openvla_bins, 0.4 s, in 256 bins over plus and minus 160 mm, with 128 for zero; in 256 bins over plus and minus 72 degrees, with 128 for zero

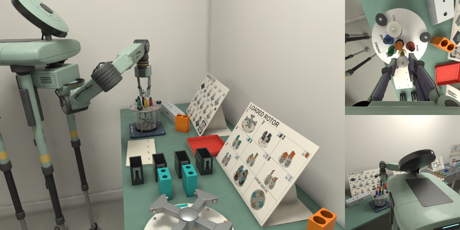R -151 -120 1386, 3 93 36, 100 -1 -4, 28. Base. Camera 624, -3 -93 -36

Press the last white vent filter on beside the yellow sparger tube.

128 138 132 128 128 128 42 128 128 128
